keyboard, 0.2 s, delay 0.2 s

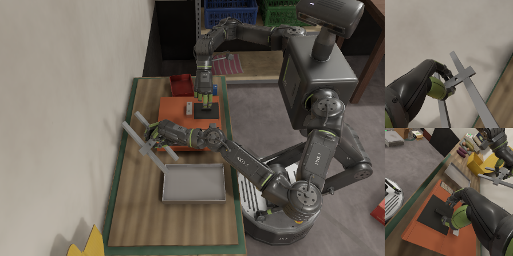R 37 874 928, -4 100 1, 0 1 -100, 29, tips 15 25 124, 24 69 125, 6 69 125, -10 40 66, -21 39 60. L -154 768 626, -76 65 -6, 59 65 -48, 19, tips 16 -30 124, 24 -64 125, 6 -64 125, -10 -43 56, -22 -42 51. Base. Camera 1012, -2 75 66, 100 3 0

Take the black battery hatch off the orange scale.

R> f18 s2 k1 L> x15
